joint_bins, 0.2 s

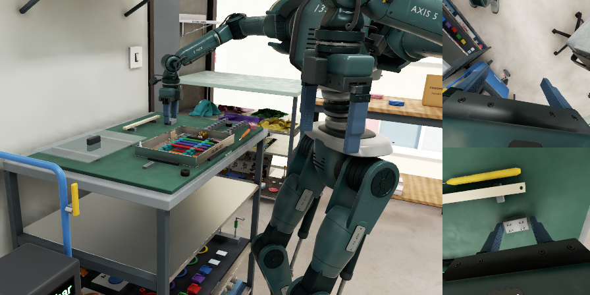R joints 81 84 -108 91 -91 63 45, 369 -520 873, 0 0 -100, -62 -79 0, 57. L joints 18 86 -4 105 90 -105 16, 360 478 1089, 0 0 -100, 0 100 0, 110. Torso joints 459. Base. Camera 725 993 1251, -34 -89 -30, -94 34 4

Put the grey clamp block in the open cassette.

127 127 128 127 128 127 128 131 128 128 128 128 128 128 128 255 128 128 128 128
